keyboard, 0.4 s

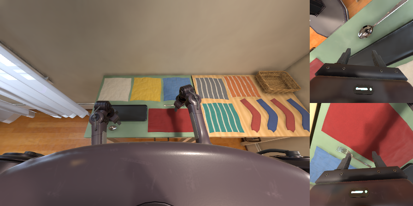R 186 699 360, 0 100 0, -76 0 -65, 65. L -279 705 257, 1 100 0, -78 1 62, 65. Base. Head 0 60. Camera 1566, 0 87 49, 100 0 0

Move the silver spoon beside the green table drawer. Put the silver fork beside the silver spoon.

R> a8 f6 w22 q12 x9 L> a37 f4 s12 e12 x9
